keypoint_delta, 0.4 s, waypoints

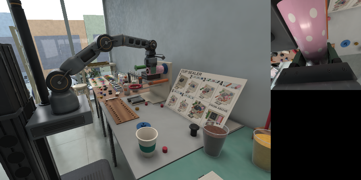R 106 183 960, 0 100 0, 41 0 -91, 58. Base. Camera 452, -2 32 95, 100 7 0

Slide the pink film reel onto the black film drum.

R519498509506500493498500510
